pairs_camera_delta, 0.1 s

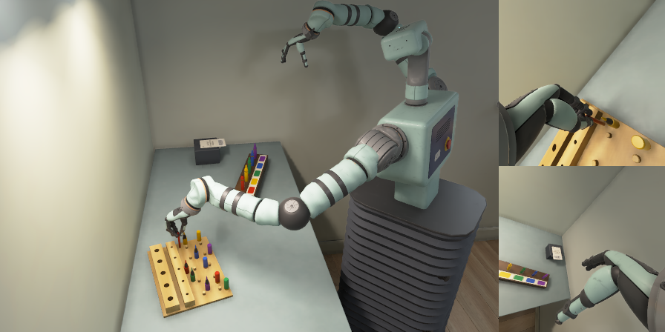R 165 -379 1492, 1 86 51, -78 -31 54, 81, tips 13 -10 103, 18 89 104, 3 90 105. L -232 219 1329, 2 86 51, 100 -2 0, 0, tips 13 -31 105, 21 -45 106, 6 -43 106. Base. Camera 934, -2 -86 -51

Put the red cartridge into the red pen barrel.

R: position x=+0 y=+0 z=+0 | L: position x=+0 y=-1 z=-1 thumb thumb_x=+0 thumb_y=-2 thumb_z=-1 index index_x=-1 index_y=+0 index_z=-1 middle middle_x=-1 middle_y=+0 middle_z=-1 | base forward=+0 left=+0 turn_left=+0.0
